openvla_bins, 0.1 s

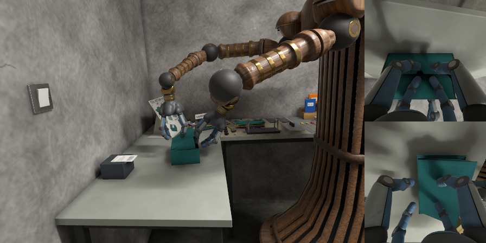R -40 66 1197, 13 97 21, 71 5 -70, 83, tips 0 -51 179, 52 0 179, 0 51 179, -51 0 179. L 95 103 1177, -55 81 17, 59 53 -61, 39, tips 0 30 179, 30 0 179, 0 -29 179, -30 0 179. Base. Camera 1236, -8 -97 -21

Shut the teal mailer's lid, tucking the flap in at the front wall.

128 128 128 128 128 128 114 128 128 128 128 128 128 128 128 128 128 128 128 128 128 128 128 128 128 54 128 128 128 128 128 128 128 128 128 128 128 128 128 128 128
